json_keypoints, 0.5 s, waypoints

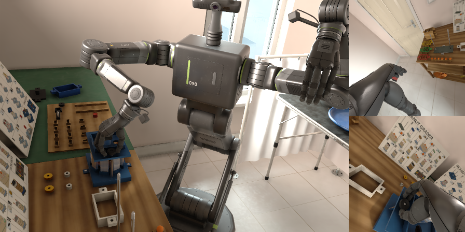R 514 -166 137, -2 -2 -100, 71 -70 0, 31, tips 15 24 125, 24 69 125, 7 70 125, -10 41 64, -21 38 57. L 421 397 477, 0 0 -100, -100 0 0, 96, tips 15 12 123, 21 -106 124, 4 -106 125, -13 -107 122, -28 -104 102. Base. Camera 1345 381 816, -82 -32 -47, -40 91 8
{"right": {"points": [516.7, -163.4, 256.5, 496.4, -147.9, 136.5, 532.5, -183.8, 136.6], "thumb": [15.1, 23.7, 124.7], "index": [23.6, 69.4, 125.4], "middle": [6.6, 69.8, 125.1], "ring": [-10.3, 41.0, 63.8], "little": [-21.4, 38.2, 57.0]}, "left": {"points": [420.7, 397.3, 596.7, 362.6, 397.3, 476.8, 478.6, 397.4, 476.6], "thumb": [15.0, 12.0, 123.1], "index": [21.1, -105.7, 124.2], "middle": [4.0, -106.2, 125.3], "ring": [-12.5, -106.9, 121.5], "little": [-28.1, -104.4, 102.2]}, "base": [0.0, 0.0, 0.000]}

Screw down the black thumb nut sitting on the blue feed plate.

{"right": {"points": [519.6, -145.0, 258.0, 501.9, -127.9, 138.0, 536.5, -162.7, 137.9], "thumb": [14.9, 26.1, 124.1], "index": [23.5, 69.3, 125.4], "middle": [6.6, 69.6, 125.1], "ring": [-10.3, 40.7, 66.1], "little": [-21.4, 39.0, 58.7]}, "left": {"points": [421.6, 397.5, 596.4, 363.4, 397.5, 476.5, 479.4, 397.6, 476.3]}}
